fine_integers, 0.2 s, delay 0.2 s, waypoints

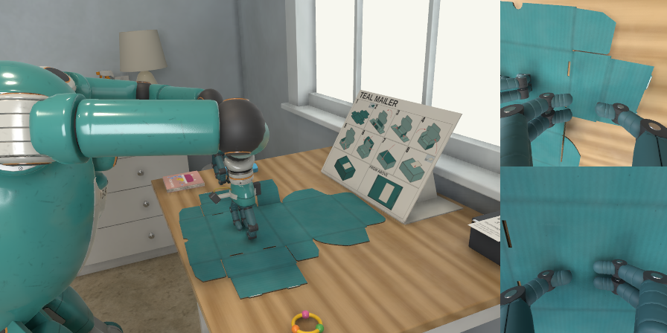R 465 -45 0, 1 0 -100, 1 100 0, 27, tips 0 -23 127, 12 20 128, -12 20 129. L 467 138 73, 2 -17 -98, 0 98 -17, 29, tips 0 24 130, 12 -22 130, -12 -22 130. Base. Camera 179 -933 524, 31 89 -34, 93 -35 -7
46532,-4450,1,176,31289,1,2653,0,-2342,12748,1151,2023,12836,-1152,2019,12863,46651,13802,7318,11,31128,-2721,2866,0,2361,12962,1151,-2206,13035,-1152,-2224,13036,0,0,0

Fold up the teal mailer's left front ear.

46483,-4518,-988,135,31388,9,2701,0,-2178,12909,1152,2210,13036,-1151,2203,13053,38166,16816,3781,-11,31276,-2219,2909,0,2324,12936,1152,-2188,13071,-1152,-2221,13073,-8,-41,0
